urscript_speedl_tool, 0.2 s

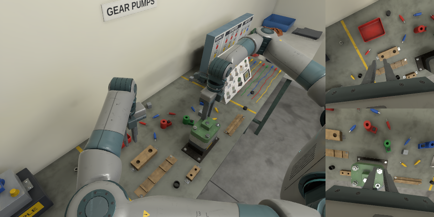R 231 623 611, 0 100 0, 67 0 74, 27. L -104 606 443, 1 100 1, 83 -1 56, 27. Base. Camera 777, 3 69 72, 100 -4 0

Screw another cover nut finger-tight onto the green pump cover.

speedl(in_tool([-0.003, -0.003, -0.002, 0.00, 0.00, -2.07]), a=5) # right
rq_move(201) # right
speedl(in_tool([0.000, 0.000, 0.000, 0.00, 0.00, 0.00]), a=5) # left
rq_move(202) # left
set_base([0.000, 0.000, 0.00])
